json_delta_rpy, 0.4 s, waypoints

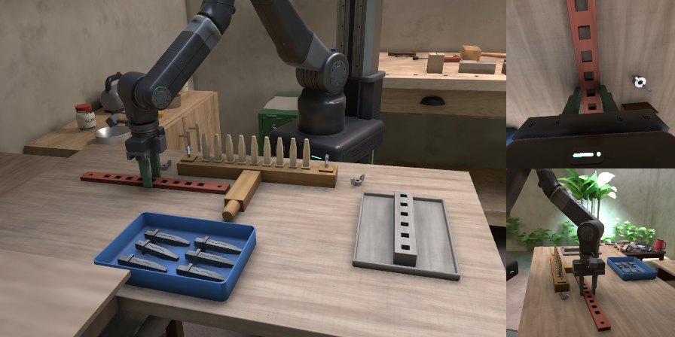R 612 -135 15, 0 0 -100, -91 -42 0, 35. Base. Camera 1161 692 469, -68 -61 -41, -65 76 -4

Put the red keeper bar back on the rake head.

{"arm": {"position": {"x": 0.2, "y": 0.4, "z": 26.2}, "grip": 0.23}}
